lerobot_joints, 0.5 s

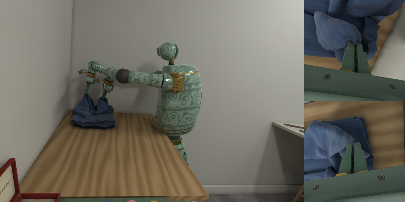R joints 87 7 -50 47 89 -119 -119, 686 -134 988, 21 3 -98, 14 -99 0, 3. L joints 101 5 -94 80 104 -80 116, 548 -88 972, 26 -28 -93, 23 -91 34, 3. Torso joints 289. Base. Camera 304 1646 1319, -7 -98 -19, -99 5 11
{"right_j1.pos": 87.2, "right_j2.pos": 7.0, "right_j3.pos": -49.6, "right_j4.pos": 47.0, "right_j5.pos": 88.9, "right_j6.pos": -119.2, "right_j7.pos": -118.7, "right_grip.pos": 2, "left_j1.pos": 101.5, "left_j2.pos": 5.1, "left_j3.pos": -93.5, "left_j4.pos": 80.2, "left_j5.pos": 104.4, "left_j6.pos": -79.8, "left_j7.pos": 115.9, "left_grip.pos": 2, "t1.pos": 289.1, "forward.pos": 0.0, "left.pos": 0.0, "turn_left.pos": 0.0}

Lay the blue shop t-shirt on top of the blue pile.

{"right_j1.pos": 87.2, "right_j2.pos": 7.0, "right_j3.pos": -49.6, "right_j4.pos": 47.1, "right_j5.pos": 89.0, "right_j6.pos": -119.2, "right_j7.pos": -118.7, "right_grip.pos": 5, "left_j1.pos": 99.2, "left_j2.pos": 16.8, "left_j3.pos": -89.4, "left_j4.pos": 88.8, "left_j5.pos": 103.2, "left_j6.pos": -75.4, "left_j7.pos": 107.4, "left_grip.pos": 0, "t1.pos": 289.1, "forward.pos": 0.0, "left.pos": -0.1, "turn_left.pos": 0.0}
